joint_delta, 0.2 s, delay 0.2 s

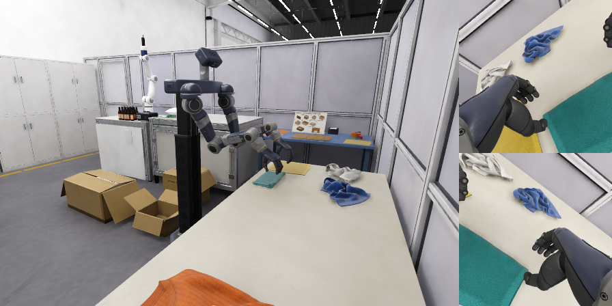R joints -52 33 62 91 -11 -72 -17, 549 -102 902, 1 14 -99, 100 8 2, 47, tips 15 16 124, 21 78 125, 4 78 125, -12 78 122, -28 80 109. L joints 9 22 -20 91 9 -73 10, 551 116 902, 0 -14 -99, -100 9 -1, 46, tips 15 -16 125, 21 -78 126, 4 -77 126, -12 -79 121, -28 -80 110. Torso joints 639. Base. Camera 943 -1385 1346, -45 86 -25, 89 46 1

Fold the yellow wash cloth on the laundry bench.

R497501498499495501504499t500500500i500500500m500500500r500500500l500500500 L504499502500504501495499t500500500m500500500r500500500l500500500 B500524500
